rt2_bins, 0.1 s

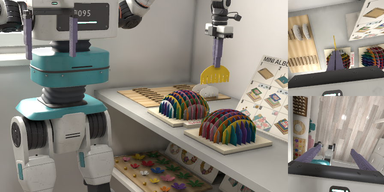R 329 -200 325, 0 0 -100, 0 -100 0, 128. L 194 597 215, 0 1 -100, 100 -8 0, 1. Base. Camera 1662 -773 573, -80 55 -25, 56 83 4

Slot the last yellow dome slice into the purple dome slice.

0 128 128 128 128 128 128 0 143 116 128 128 128 128 255 128 128 128
